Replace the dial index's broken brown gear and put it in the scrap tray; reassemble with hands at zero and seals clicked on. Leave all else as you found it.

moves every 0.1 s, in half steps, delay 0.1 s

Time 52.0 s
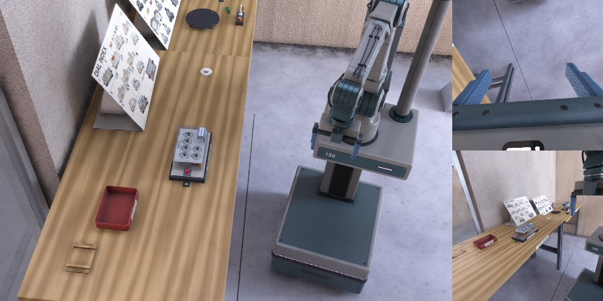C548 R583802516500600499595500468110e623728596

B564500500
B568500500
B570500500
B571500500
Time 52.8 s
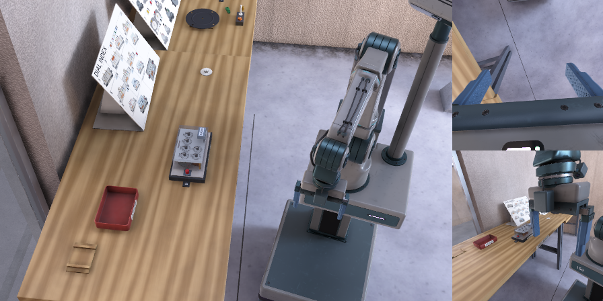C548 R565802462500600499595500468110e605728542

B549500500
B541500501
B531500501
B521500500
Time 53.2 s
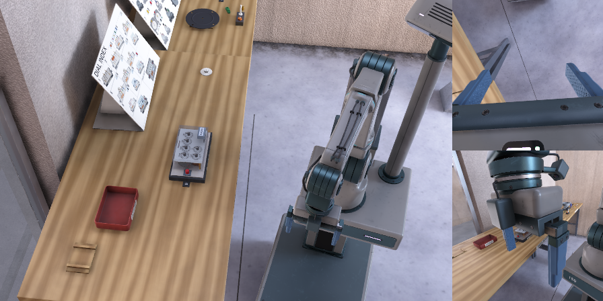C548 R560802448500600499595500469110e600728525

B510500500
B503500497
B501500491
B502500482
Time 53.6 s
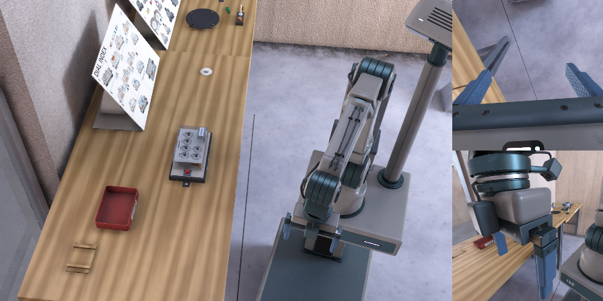C548 R559802446500600499595500468110e599728523

B504500473
B506500465
R499500501 B508500457
B509500450
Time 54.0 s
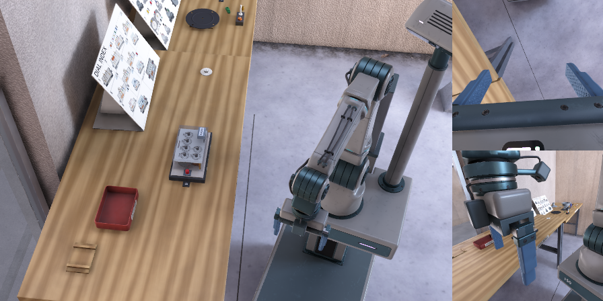C548 R547802450499600499590500457110e596728522

B509500443
B510499437
B511499431
R497500501 B512499426
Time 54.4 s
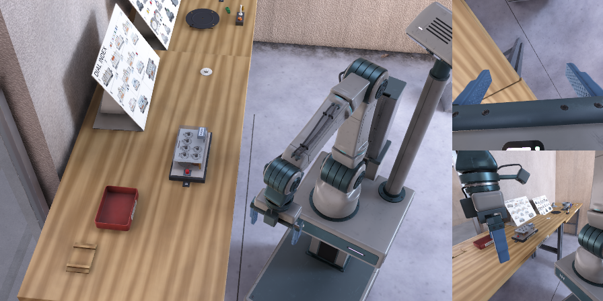C548 R529802458499600499581500441110e591728520

B513499423
B513499419
B514499416
B514499413
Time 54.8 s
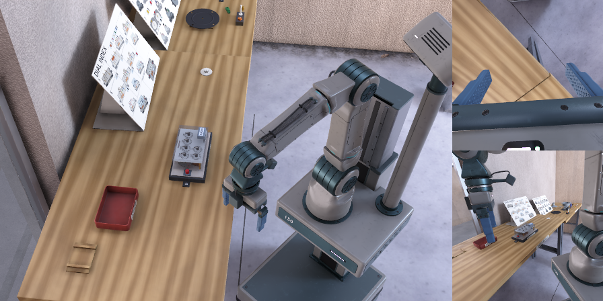C548 R509802474499600500565500424110e584728519

B514499412
B514499412
B514499413
B514499415
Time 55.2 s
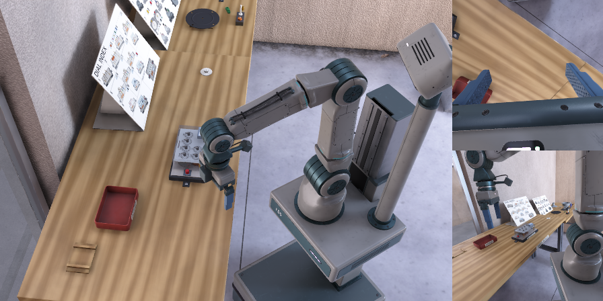C548 R495802492499600500547500412110e577728519

B514499417
B514499420
B513499424
B511499429
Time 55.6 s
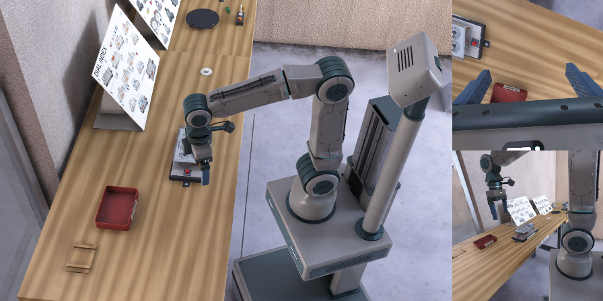C548 R484802514499600500525500403110e570728522

B510499435
B510499441
B509499448
R499500498 B508499455
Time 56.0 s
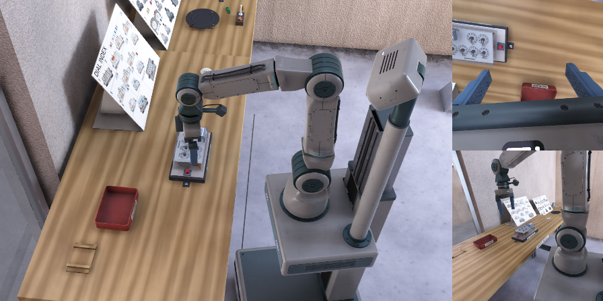C548 R479802532499600500508500400110e566728525

B506499462
B505499470
B503499479
B502499488
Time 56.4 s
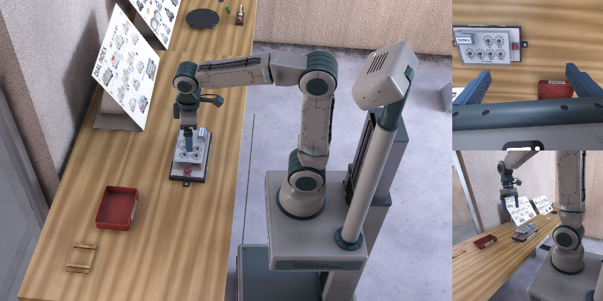C548 R478802542499600500498500400110e563728526

R501500497
hold
hold
hold
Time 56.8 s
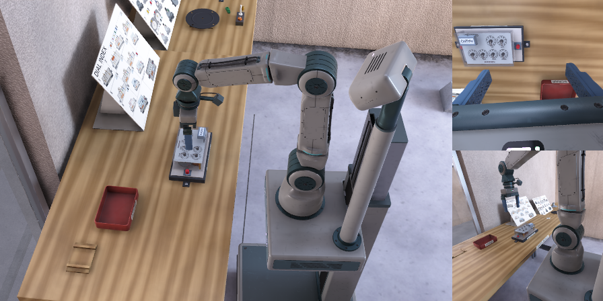C548 R478802542499600500497500400110e563728526

R497500506 B500500500
R494504510500494500460
R492514511500468500460
R494526510500440500460
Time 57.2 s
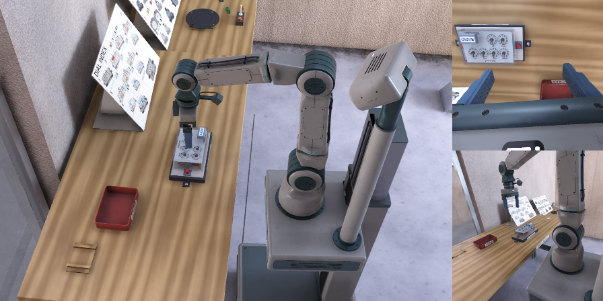C548 R477804544499600500513500401062e562728527

R494538510500426500460
R494546510500424500465
R494554510500426500500
R492560511500428500500
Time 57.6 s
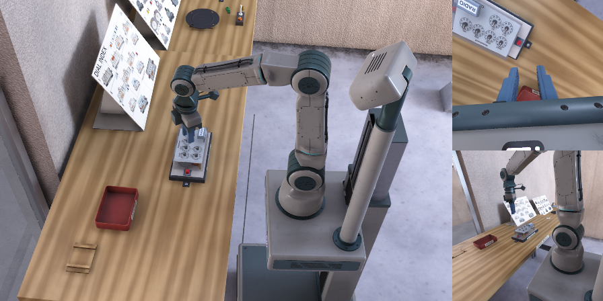C548 R476812546500600500557500418026e558728528

R492562511500428500500
R493562513500426500500
R495556512500426500500
R494552510500428500500
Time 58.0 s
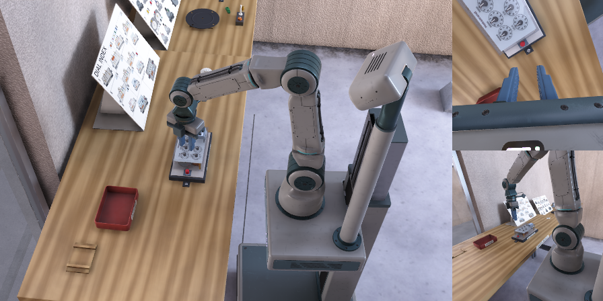C548 R474826548500600500593500463026e551729529

R493554508500440500500
R495558507500456500500
R496564509500476500500
R498564508
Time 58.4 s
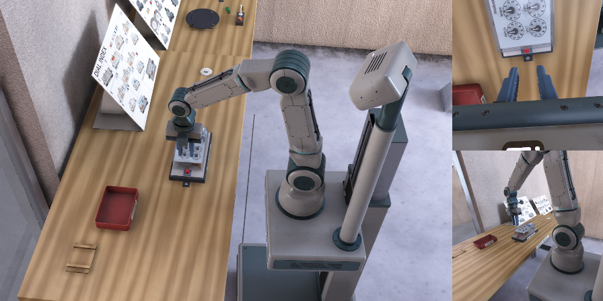C548 R473839550500600500599500490026e544731531

R497542504
R500516500
hold
hold
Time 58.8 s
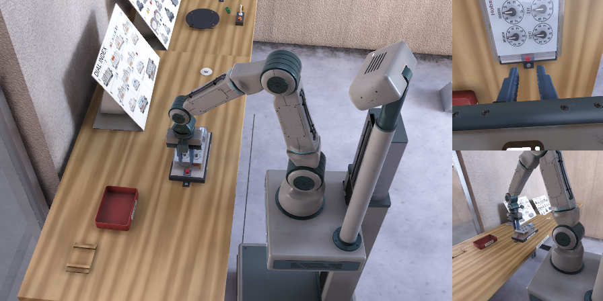C548 R473843550500600500599500490026e541732532

R500508500
R502520499
R502536499
R500546500
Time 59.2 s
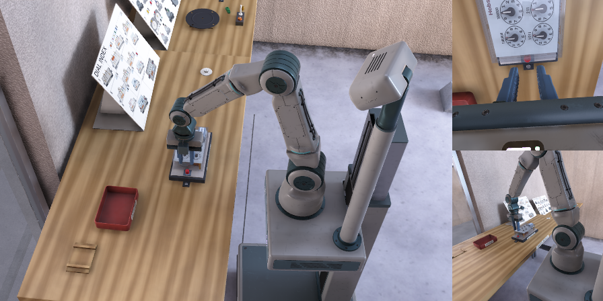C548 R473847550500600500599500490026e538732532

R500552500
R500550500
R501540502
R502528504
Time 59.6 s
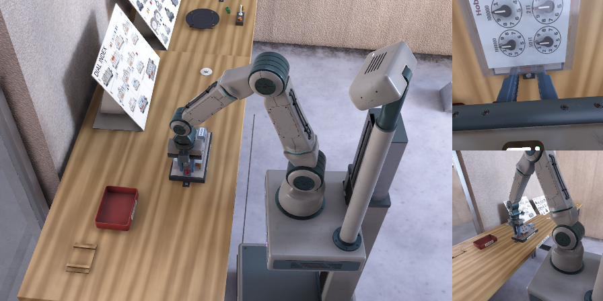C548 R473857550500600500599500490026e532735534

R501516502
hold
hold
hold
R499498503500500500474
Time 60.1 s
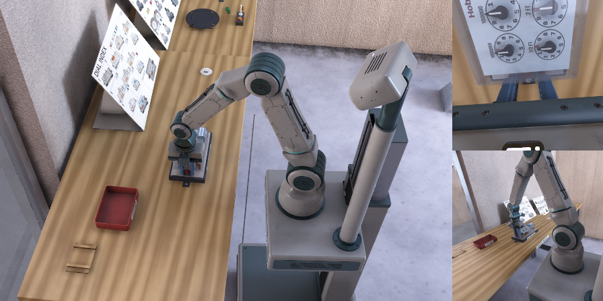C548 R473859550500600500599500490026e530736535

hold
R500500500
hold
R500492500
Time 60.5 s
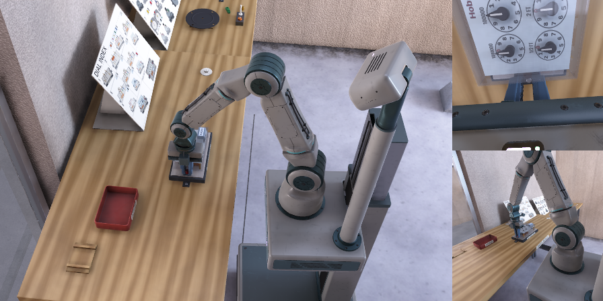C548 R473859551500600500599500490012e530736535

R500480500
R505466493
R515454482
R526482465
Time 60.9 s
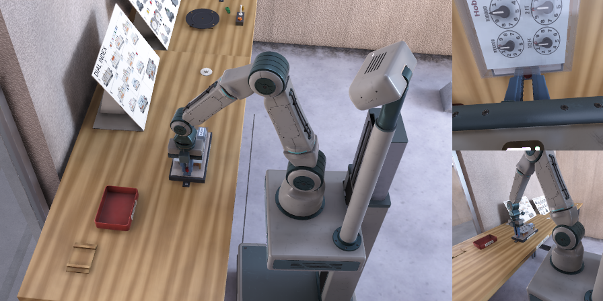C548 R475852548500600500599500489012e535734533

R540520448
R544550444
R536558453
R522550470
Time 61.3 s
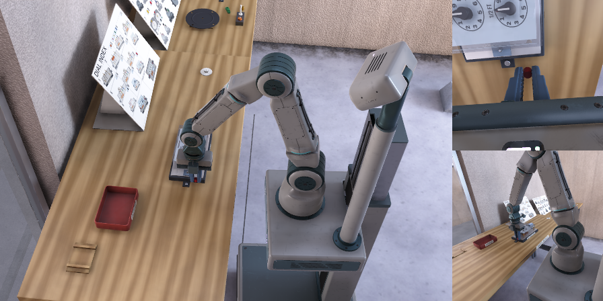C548 R482861539500600500599500490012e536733530

R511536487
R504522498
hold
hold
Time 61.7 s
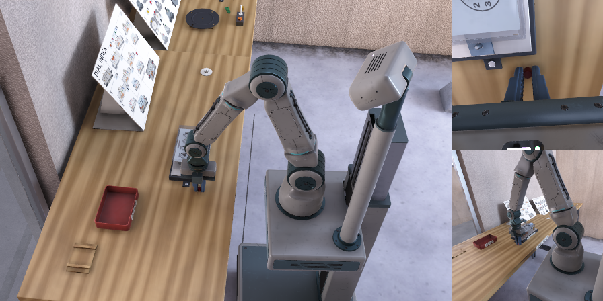C548 R484866537500600500599500490012e532734530

R500502500500500500514
hold
hold
hold
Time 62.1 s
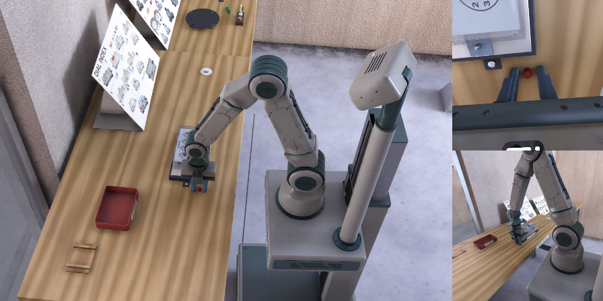C548 R484866537500600500599500490026e532735530

R498494501
R499472503
R500444504
R499418519
R497408536
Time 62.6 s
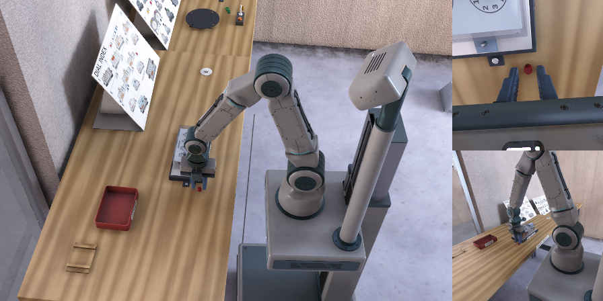C548 R484856539500600500599500490026e541731530

R493416558
R492430577
R491448592
R491462601
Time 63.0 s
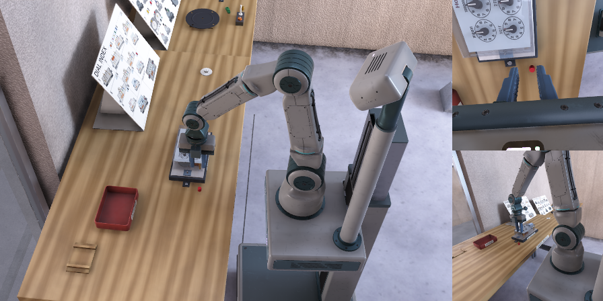C548 R482841551500600500599500490026e549730531

R490474603
R490482606
R491486608
R491490608
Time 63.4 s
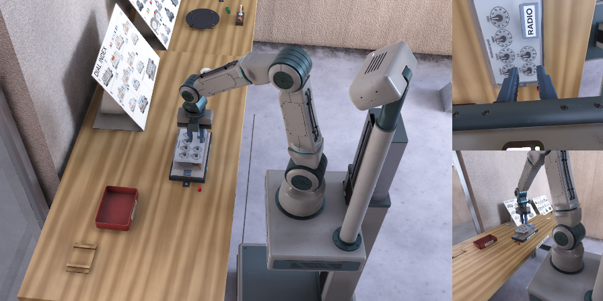C548 R480836576500600500599500490026e544731537

R490502606
R490520599
R493554575
R497582545
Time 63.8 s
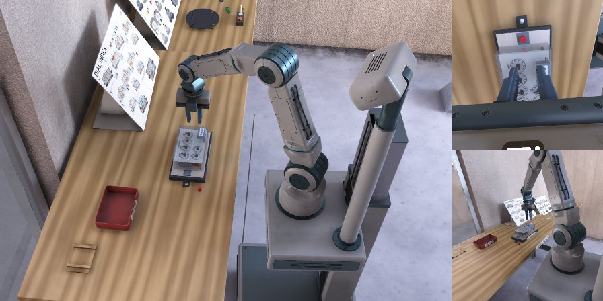C548 R478838594500600500599500490026e534736547

R498588517
R499578503e460524519
R501558497
R499538494
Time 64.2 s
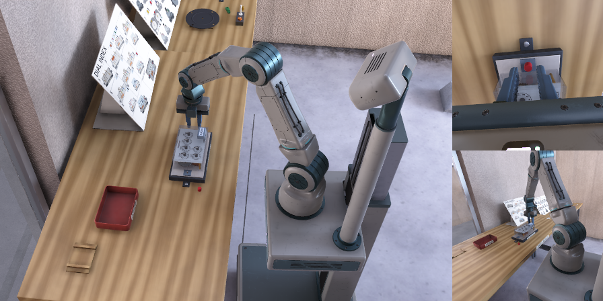C548 R478856598500600500599500490026e526741552

R500518496
hold
hold
R500500500
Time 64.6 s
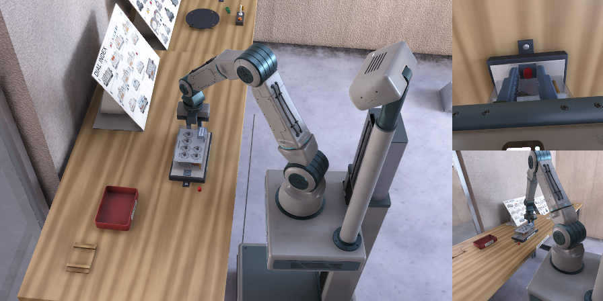C548 R478859597500600500599500490026e525742552

R500500500500500500474
hold
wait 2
R500498500
R500486500
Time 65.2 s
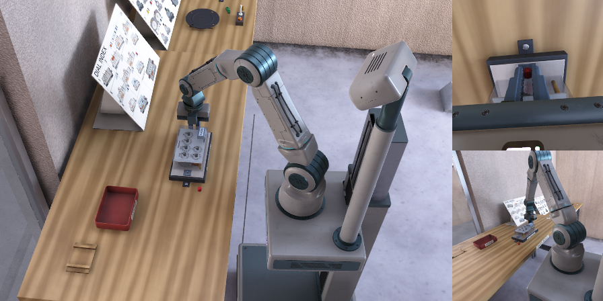C548 R478859597500600500599500490012e525742552

R502470504
R513452511
R529456523
R549496539
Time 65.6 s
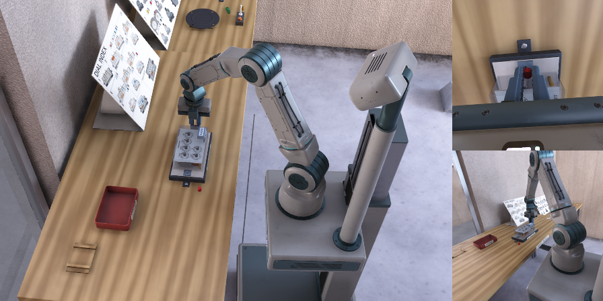C548 R481852599500600501599500490012e530739551

R561532549
R553558542
R533562527
R515552510500500500500
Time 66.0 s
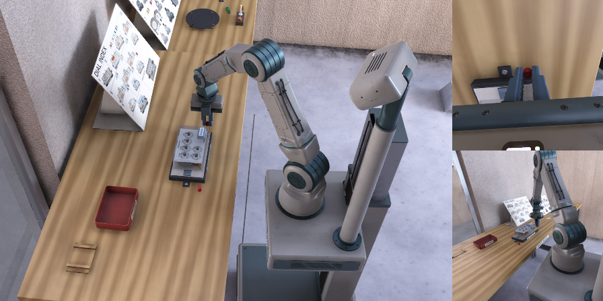C548 R491861608500600500599500490012e529742558

R504534503
R500516500
hold
hold
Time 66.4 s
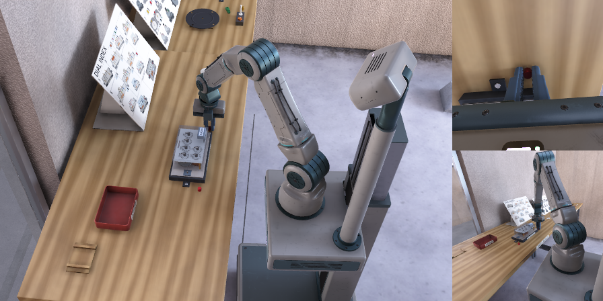C548 R491866608500600500599500490012e528744560

R500502500500500500514
hold
hold
hold
R499484498
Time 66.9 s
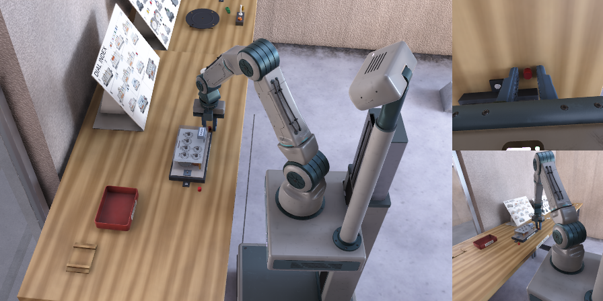C548 R491866608500600500599500490026e528744560

R498460496
R494440489500500500540
R488430479500500500540
R480430468500500500540
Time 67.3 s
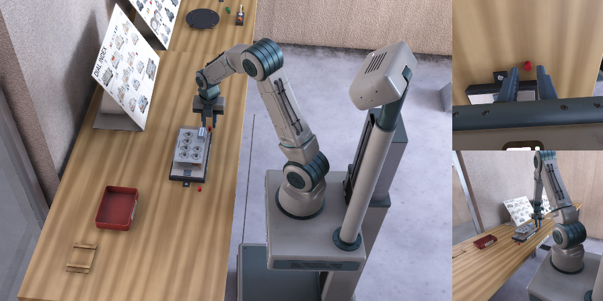C548 R490855606500600500599500490062e532739555

R473436455500500500540
R471442447500500500538
R469448444
R467456440
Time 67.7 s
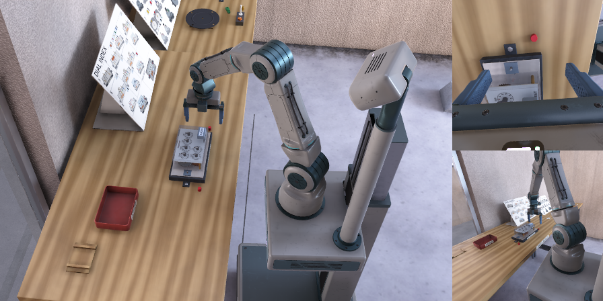C548 R485844597500600501599500490110e538735546

R463466436
R465492440
R473528451
R482550467
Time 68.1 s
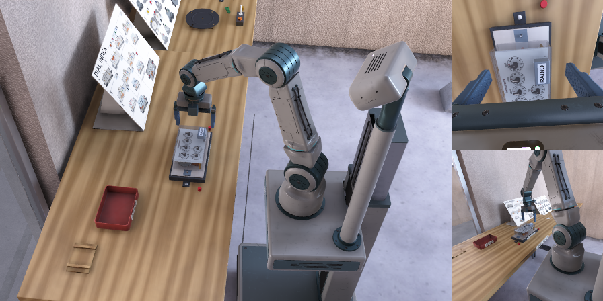C548 R478841583500600501599500490110e538734542

R490554485
R498548496
R501544502
R501532502
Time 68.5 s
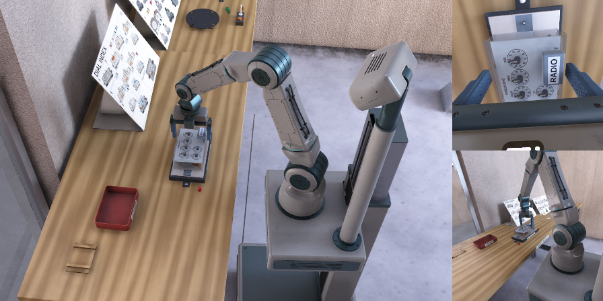C548 R476850582500600500599500490110e532736544

R500518500
hold
hold
hold
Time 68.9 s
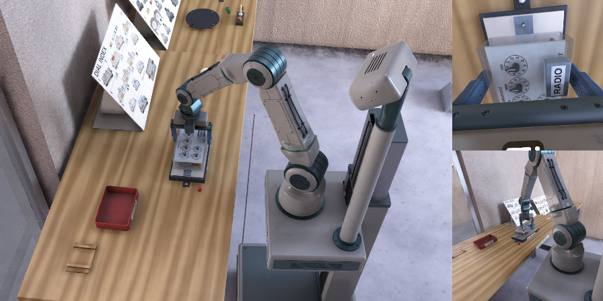C548 R476854582500600500599500490110e531737545

R500498500500500500494
hold
R500500500500500500494
hold
R500488500500500500494
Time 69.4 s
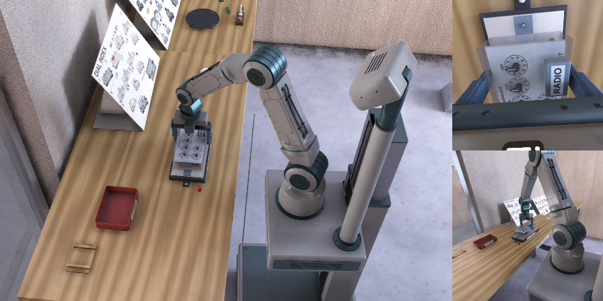C548 R476853582500600500599500490104e531737545

R500464500
R500444500
R500434500
R488432502
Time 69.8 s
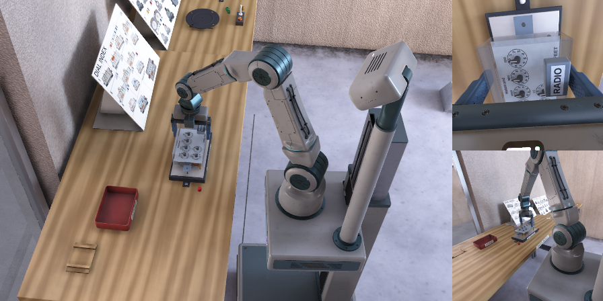C548 R476844582499600500599501490104e536734542

R468432504
R439450506e471510498
R414482509
R399516512
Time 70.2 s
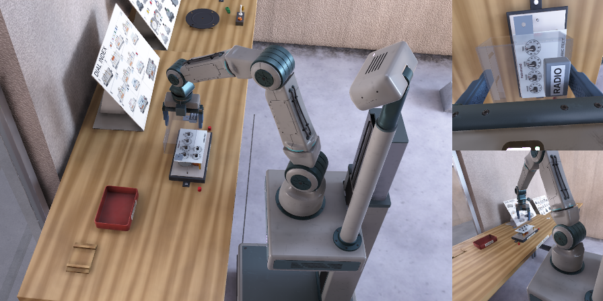C548 R465834583500600500599500490104e532736541

R400536514
R413554511
R429572507
R450582505
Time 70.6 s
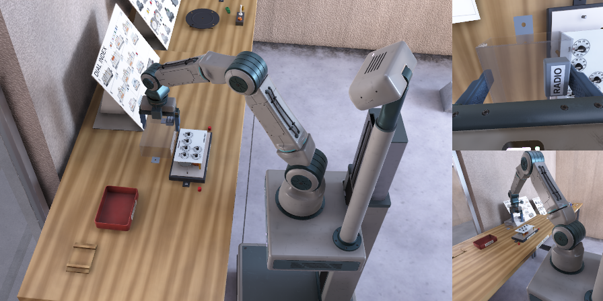C548 R446844585500600500599500490104e515747547

R472582504
R488566502
R498546501
R500524500
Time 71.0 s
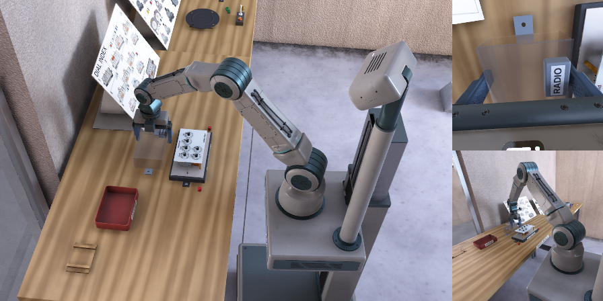C548 R442858585500600500599500490104e508753550

R502510499
hold
hold
R500504500500500500510
hold
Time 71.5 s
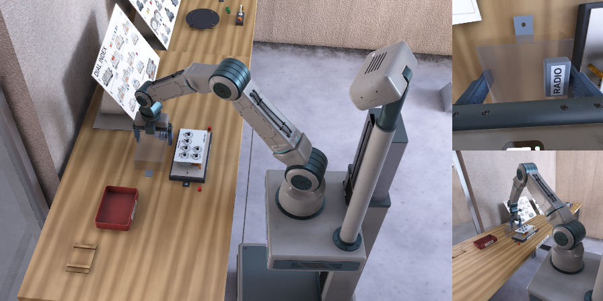C548 R443859585500600500599500490110e507753550

hold
hold
R502484499
R500458500
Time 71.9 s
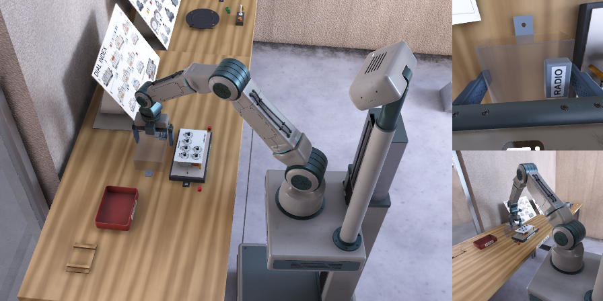C548 R443859585500600500599500490110e508753550

R505430497
R515412490
R527416483500506500500
R539436476499516498500
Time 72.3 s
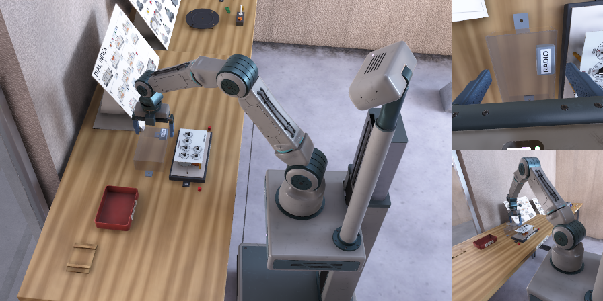C548 R445843583499600500599501488110e515746546

R543462474499534498500
R537480475500552500500
R535490476500566500460
R538494477500570500460
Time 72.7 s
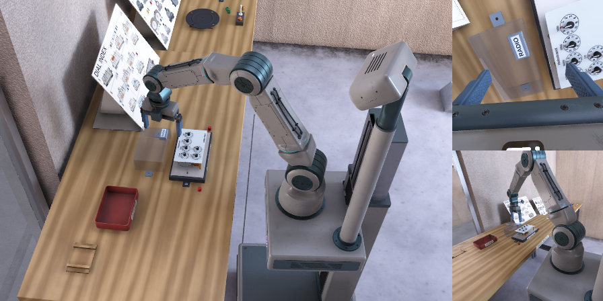C548 R454837578499600500590501456110e523740541

R543498474500570500460
R547500470499570498460
R549504469499568498460
R549506469502568499482
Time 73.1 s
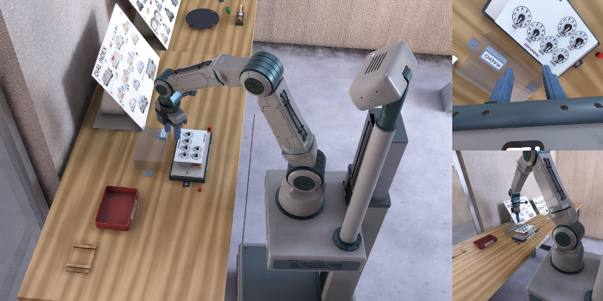C548 R463837572500600500557500418030e530736535

R546508472502570499500
R541508475500570500500
R536510478500568500500
R536512478499562498500
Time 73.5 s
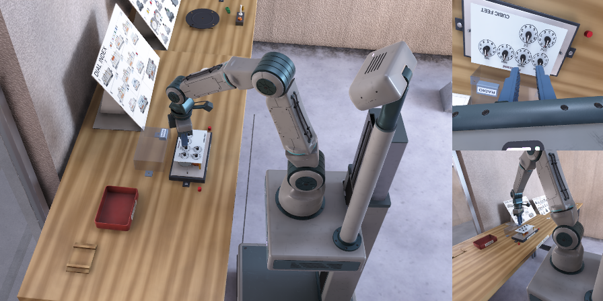C548 R473840566499600500505500400023e537733532

R537520475499546498500
R543536474500524500500
R536544478500506500500
R520540487
